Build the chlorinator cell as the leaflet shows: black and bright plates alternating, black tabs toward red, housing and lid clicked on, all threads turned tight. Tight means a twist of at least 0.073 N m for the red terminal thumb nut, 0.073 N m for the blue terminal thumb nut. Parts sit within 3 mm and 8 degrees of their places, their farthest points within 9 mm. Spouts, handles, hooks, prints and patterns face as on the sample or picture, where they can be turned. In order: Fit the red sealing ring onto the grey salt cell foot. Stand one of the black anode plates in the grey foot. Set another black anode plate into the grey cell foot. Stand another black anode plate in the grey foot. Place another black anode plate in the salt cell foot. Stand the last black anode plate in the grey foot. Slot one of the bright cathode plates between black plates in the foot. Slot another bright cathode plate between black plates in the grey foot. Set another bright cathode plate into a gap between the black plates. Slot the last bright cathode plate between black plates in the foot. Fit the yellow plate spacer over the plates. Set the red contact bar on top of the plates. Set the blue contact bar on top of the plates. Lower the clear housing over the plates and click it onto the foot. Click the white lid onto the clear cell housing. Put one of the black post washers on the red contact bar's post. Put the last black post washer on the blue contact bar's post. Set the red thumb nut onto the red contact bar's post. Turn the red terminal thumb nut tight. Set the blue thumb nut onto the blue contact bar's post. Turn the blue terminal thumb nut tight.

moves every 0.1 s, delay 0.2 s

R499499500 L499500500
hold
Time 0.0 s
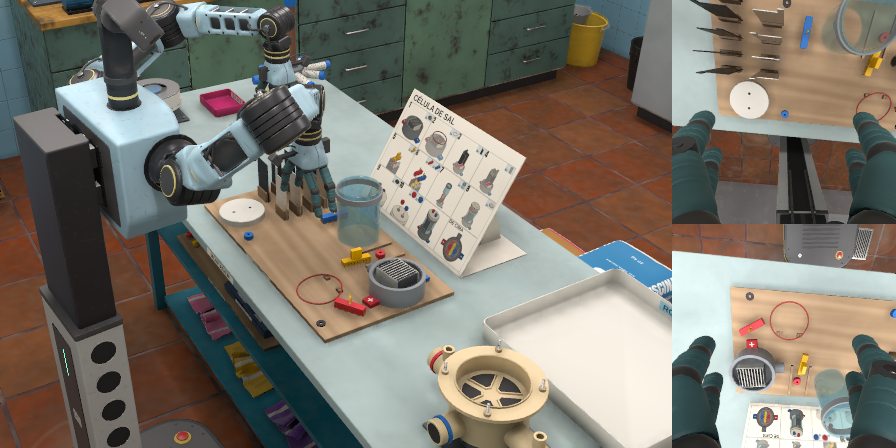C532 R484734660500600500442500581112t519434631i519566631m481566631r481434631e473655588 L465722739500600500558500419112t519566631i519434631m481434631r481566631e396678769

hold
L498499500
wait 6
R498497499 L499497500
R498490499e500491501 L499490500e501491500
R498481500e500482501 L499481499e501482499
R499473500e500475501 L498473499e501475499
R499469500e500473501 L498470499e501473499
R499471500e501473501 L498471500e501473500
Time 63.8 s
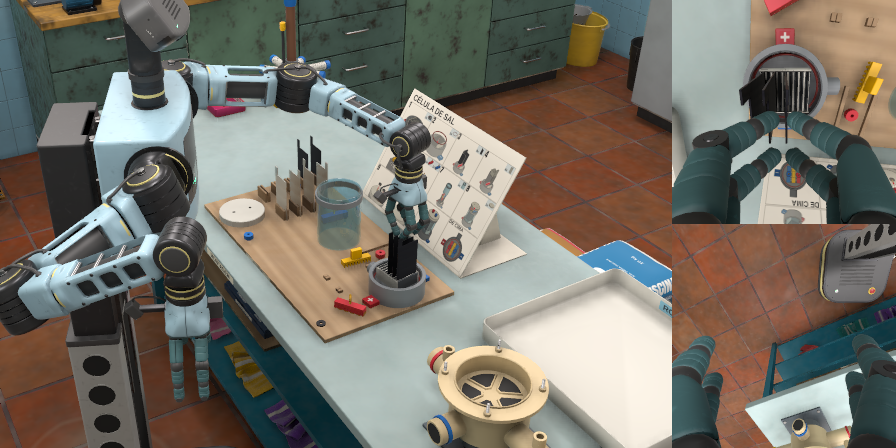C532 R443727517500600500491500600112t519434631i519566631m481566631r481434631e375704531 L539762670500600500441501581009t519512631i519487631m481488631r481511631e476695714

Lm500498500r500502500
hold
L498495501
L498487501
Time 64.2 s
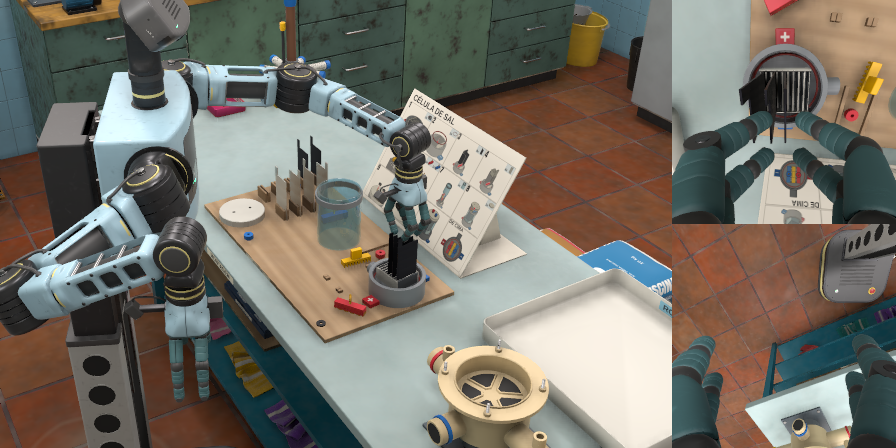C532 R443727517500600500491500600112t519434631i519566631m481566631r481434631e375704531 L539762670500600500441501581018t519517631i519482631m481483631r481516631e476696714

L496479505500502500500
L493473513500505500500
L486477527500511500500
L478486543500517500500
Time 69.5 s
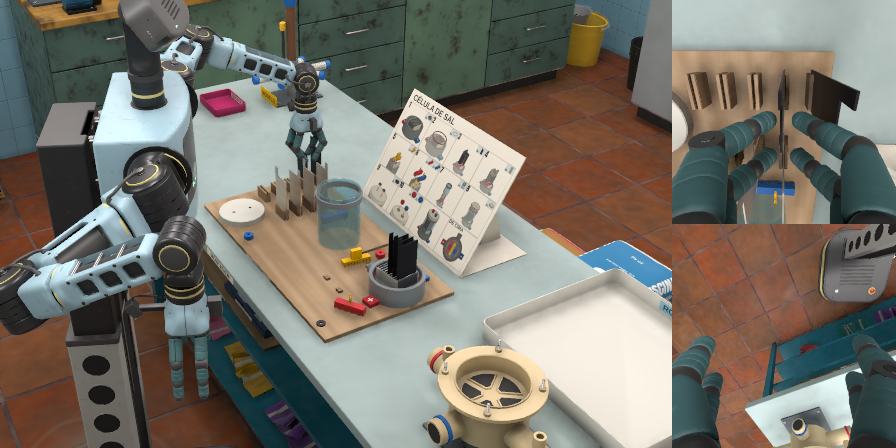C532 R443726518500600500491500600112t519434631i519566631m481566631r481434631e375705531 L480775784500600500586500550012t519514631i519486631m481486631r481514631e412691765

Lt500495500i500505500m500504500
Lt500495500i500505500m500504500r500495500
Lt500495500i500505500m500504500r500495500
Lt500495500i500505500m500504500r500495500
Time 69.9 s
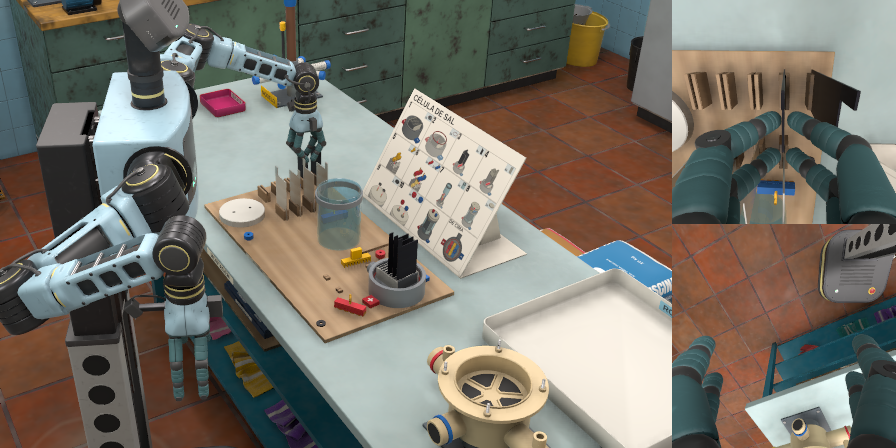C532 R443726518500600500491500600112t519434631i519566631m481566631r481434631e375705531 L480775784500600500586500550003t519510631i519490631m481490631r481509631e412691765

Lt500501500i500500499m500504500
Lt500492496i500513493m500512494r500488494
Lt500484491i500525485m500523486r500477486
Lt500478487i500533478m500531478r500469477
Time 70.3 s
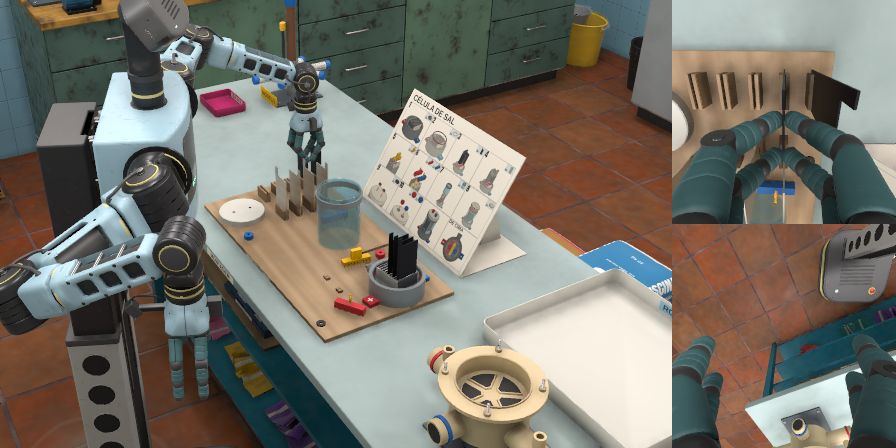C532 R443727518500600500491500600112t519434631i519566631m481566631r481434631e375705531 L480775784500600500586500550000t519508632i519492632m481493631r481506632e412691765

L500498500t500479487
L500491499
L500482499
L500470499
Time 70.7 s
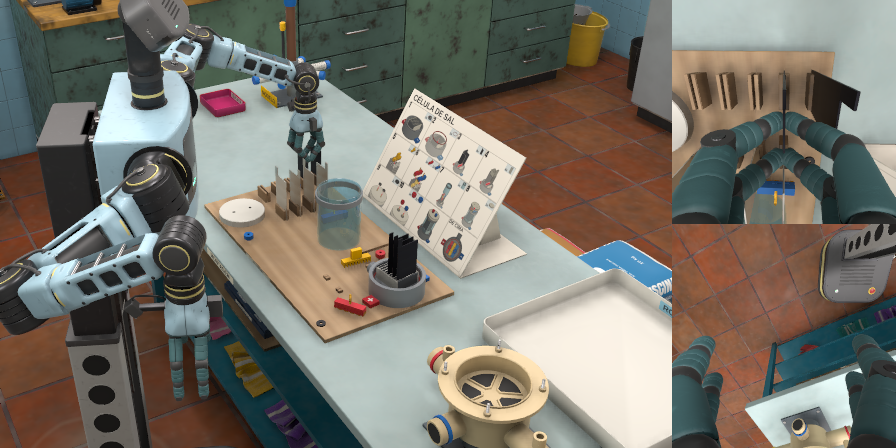C532 R443726518500600500491500600112t519434631i519566631m481566631r481434631e375705531 L480775785500600500586500550000t519506630i519494630m481494630r481504630e412691765

L500460499500499500500
L502451494500494501500
L505444487500489501500
L509440479500482501500
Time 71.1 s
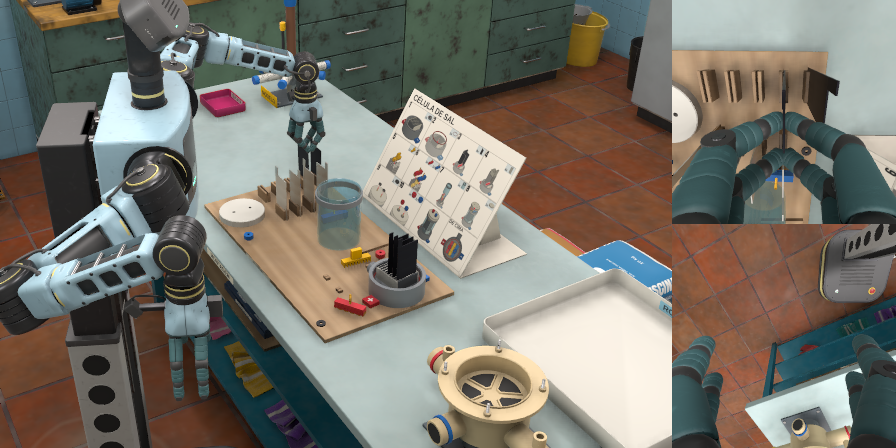C532 R443726518500600500491500600112t519434631i519566631m481566631r481434631e375705531 L480766784500600500586499551000t519506630i519494630m481494630r481504630e409690765

L513440471500477500500
L517445462500473500500
L521453453500471500500
L524464445500471501500
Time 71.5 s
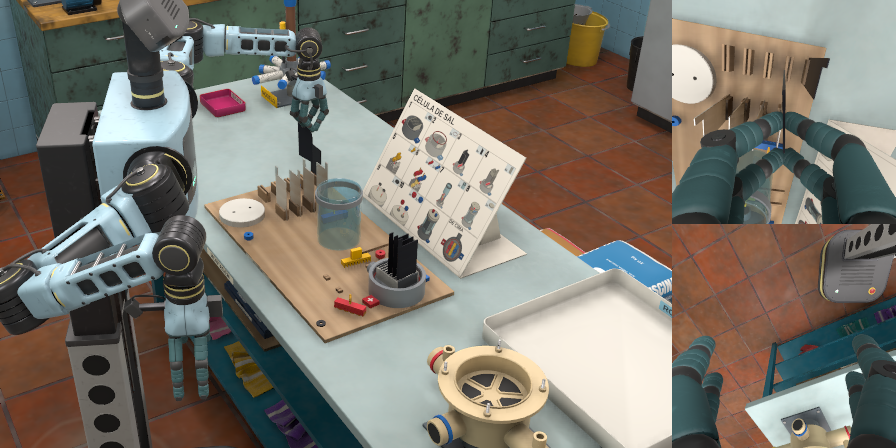C532 R443726518500600500491500600112t519434631i519566631m481566631r481434631e375705531 L483748778500600501575499566000t519506630i519494630m481494630r481504630e408689765

L527474440499471501500e530495498
Re498496501 L529483437499471500500e535494497
L530490435499471500500e539493494
L529494434500471500500
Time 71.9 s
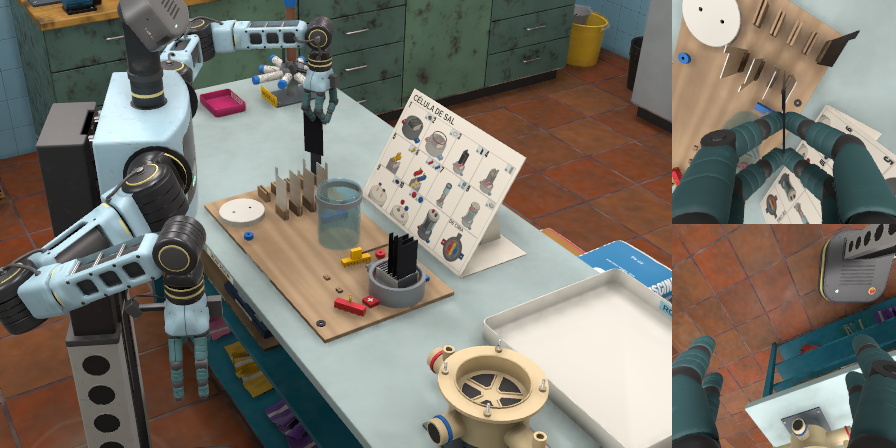C532 R443726518500600500491500600112t519434631i519566631m481566631r481434631e375704531 L490737764500600501554499584000t519506630i519494630m481494630r481504630e414688765

L529495434500471500500
L529495434500471500500
L529496434499472500500
L529497434499472499500
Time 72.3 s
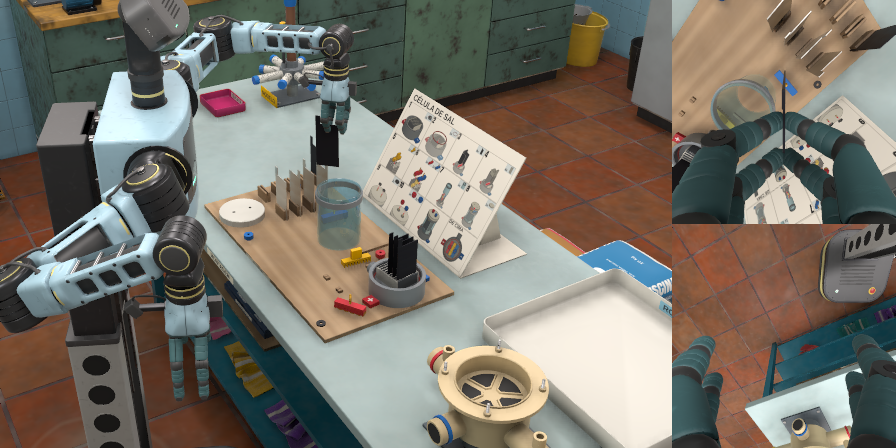C532 R443727518500600500491500600112t519434631i519566631m481566631r481434631e375704531 L501734741499600501522499598000t519506630i519494630m481494630r481504630e426686763

L528499434499471499500
L528507436499470499500e547498473
L527516438499470500500e544500471
L525528442500470499500
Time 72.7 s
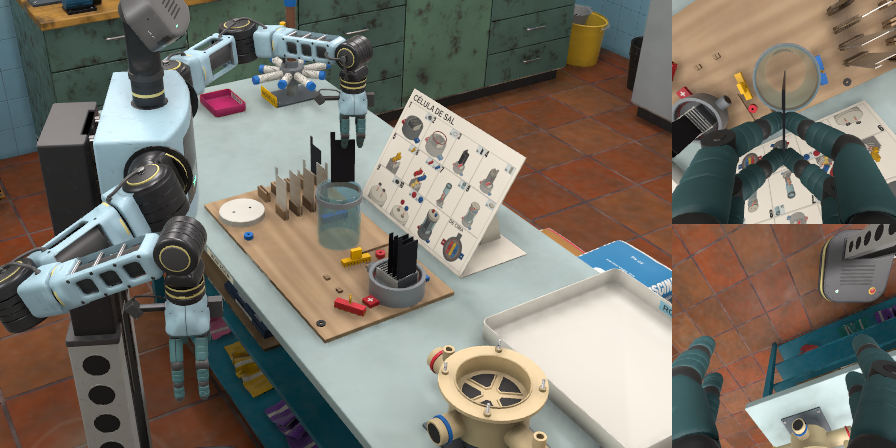C532 R443727518500600500491500600112t519434631i519566631m481566631r481434631e375704531 L510734720499600501491499600000t519506630i519494630m481494630r481504630e442685758

L523536447500471499500
L520541454500473499500
L517540461499476499500
L512534470499481499500
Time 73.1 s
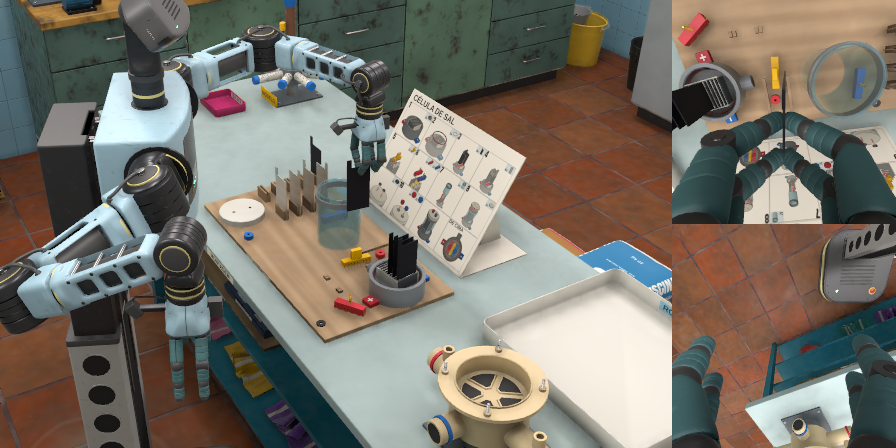C532 R443727517500600500491500600112t519434631i519566631m481566631r481434631e375704531 L519742702499600501460499592000t519506630i519494630m481494630r481504630e456686748

L509526479499486499500
L504516488499491499500
L502508495
hold
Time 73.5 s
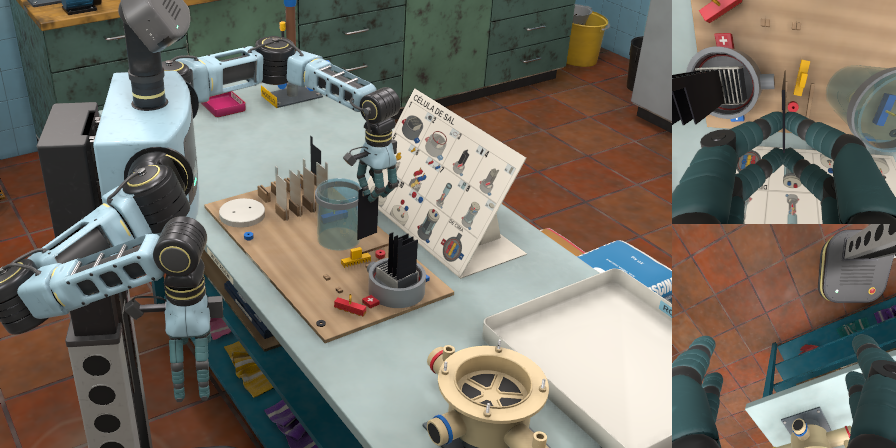C532 R443727517500600500491500600112t519434631i519566631m481566631r481434631e375704531 L523753692499600500442499581000t519506630i519494630m481494630r481504630e463690740

hold
hold
hold
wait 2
L498499502
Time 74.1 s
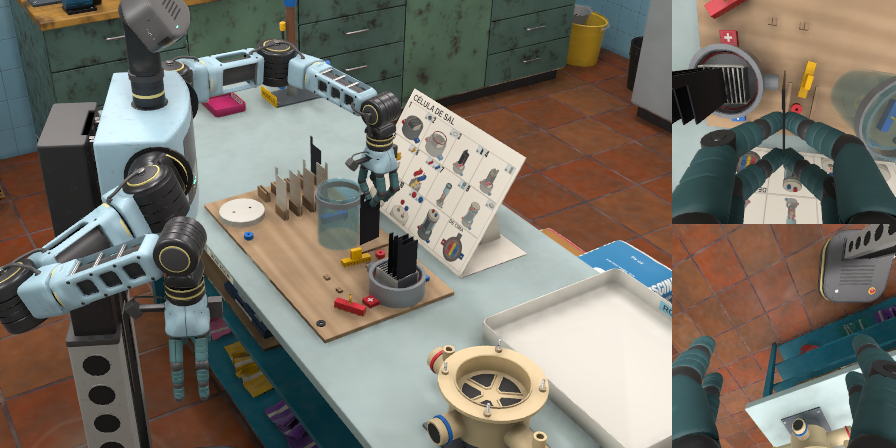C532 R443727517500600500491500600112t519434631i519566631m481566631r481434631e375704531 L523754691500600500440500580000t519506630i519494630m481494630r481504630e464691739

hold
hold
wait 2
L504500493
L510501485
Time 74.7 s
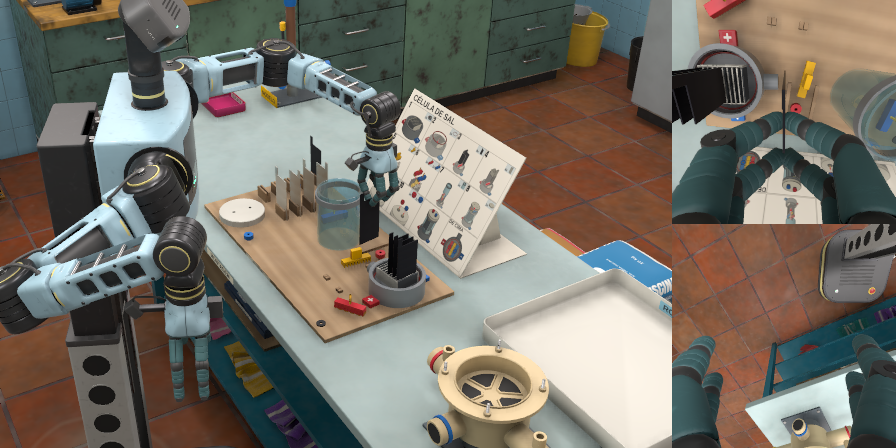C532 R443727517500600500491500600112t519434631i519566631m481566631r481434631e375704531 L523754692500600499440500580000t519506630i519494630m481494630r481504630e464691739

L518501473
L525501464501501500500
L528502459
L527503460
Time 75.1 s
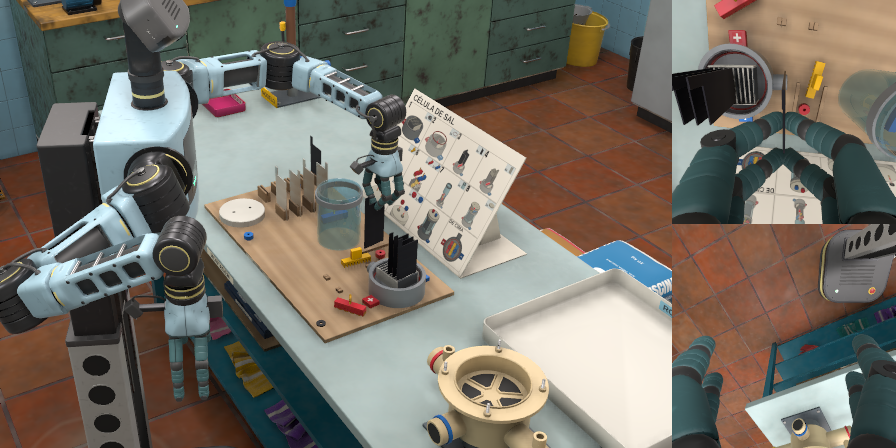C532 R443727518500600500491500600112t519434631i519566631m481566631r481434631e375704531 L527754687499600499440500580000t519506630i519494630m481494630r481504630e467691736

L520507469
L512510480
L505509491
hold
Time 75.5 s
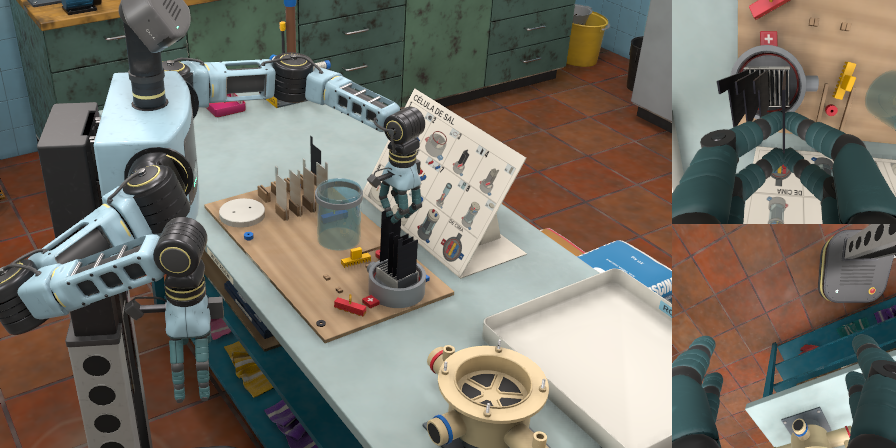C532 R443727517500600500491500600112t519434631i519566631m481566631r481434631e375704531 L535756675499600501440499580000t519506630i519494630m481494630r481504630e474693721

L500502500
L499500500500500499500
L499500500
hold
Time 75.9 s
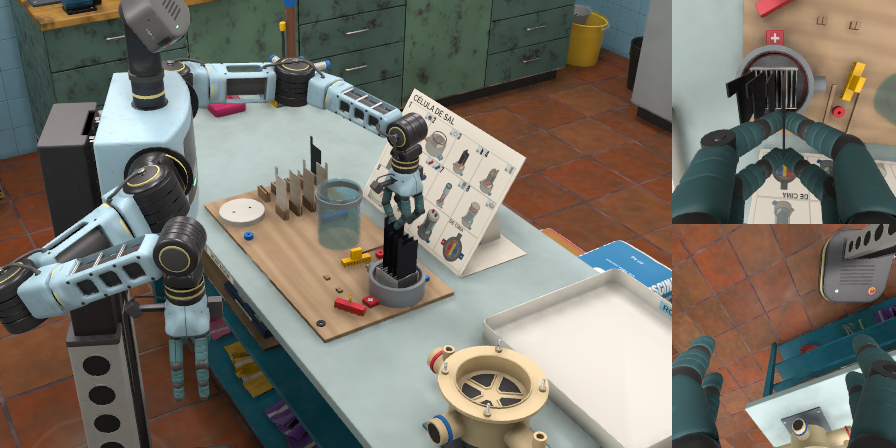C532 R443727518500600500491500600112t519434631i519566631m481566631r481434631e375704531 L536758673499600500440499580000t519506630i519494630m481494630r481504630e475694718

hold
L499500501
L500501501
L500502501
L499503501
L499504501
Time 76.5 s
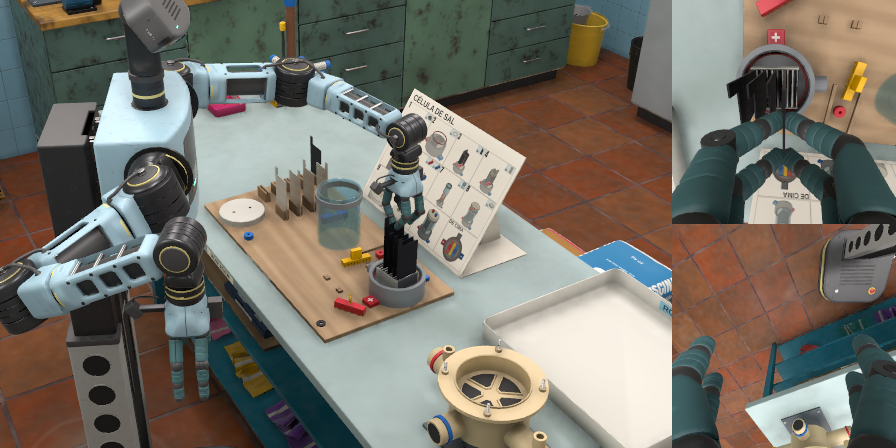C532 R443727517500600500491500600112t519434631i519566631m481566631r481434631e375704531 L537758673500600501440499580000t519506630i519494630m481494630r481504630e475694718

L499504501
L499505501
L498506501
L498506501
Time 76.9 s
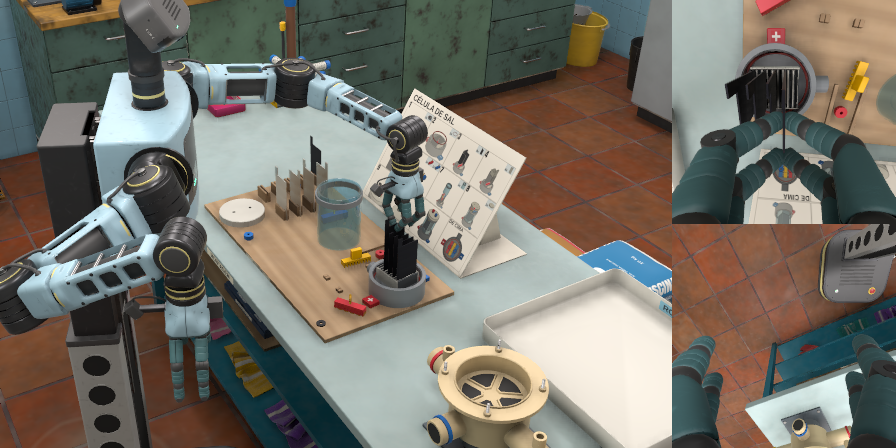C532 R443727517500600500491500600112t519434631i519566631m481566631r481434631e375704531 L537760673500600501440500580000t519506630i519494630m481494630r481504630e475695718

L499506501
hold
hold
L499500501
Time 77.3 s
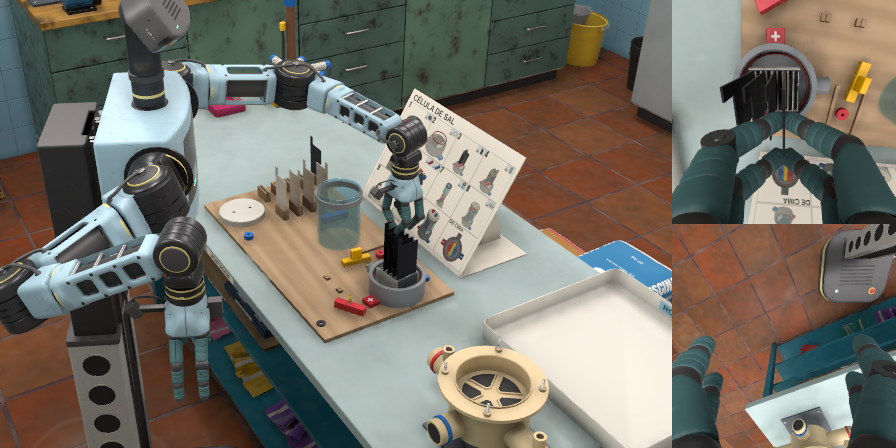C532 R443727517500600500491500600112t519434631i519566631m481566631r481434631e375704531 L537762673500600501440499580000t519506630i519494630m481494630r481504630e475695717

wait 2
Lt500489495i500517491m500516491r500484491
Lt500501500i500501500m500499500r500499500
Lt500502500i500498500m500498500r500502500
Lt500504500i500496500m500496500r500504500
Lt500508500i500491500m500492500r500510500
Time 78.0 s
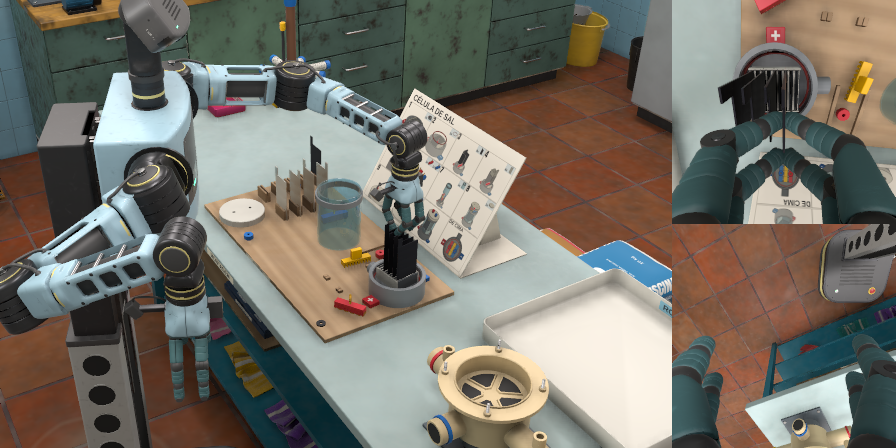C532 R443727517500600500491500600112t519434631i519566631m481566631r481434631e375704531 L537762673500600501440499580000t519507631i519493631m481494630r481505631e475696717

Lt500509500i500491500r500510500
Lt500506500i500493500m500494500
hold
Li500497500m500498500
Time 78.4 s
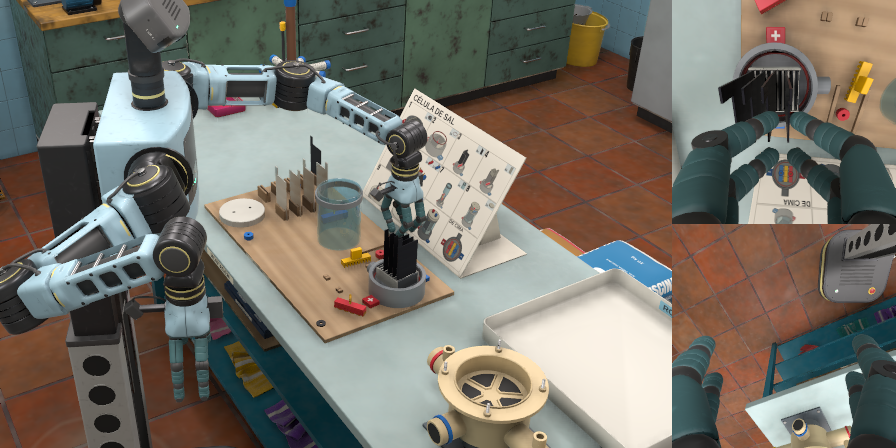C532 R443727517500600500491500600112t519434631i519566631m481566631r481434631e375704531 L537762673500600501440499580011t519514631i519487631m481487631r481513631e475696717

Li500499500
L499495501
L498486501
L496478507500502500500
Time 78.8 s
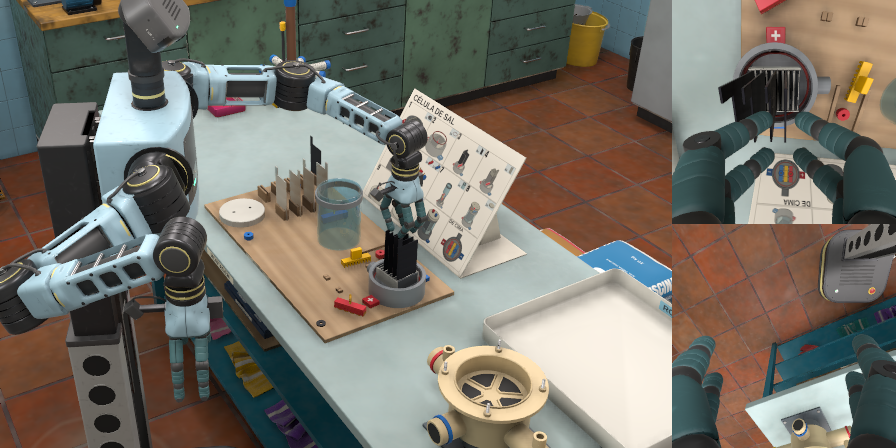C532 R443727517500600500491500600112t519434631i519566631m481566631r481434631e375704531 L537762673500600501440499580018t519517631i519483631m481484631r481517631e475696717

L492473517500507500500
L485478533500513500500
L479487549500520500500
L474497561500525501500
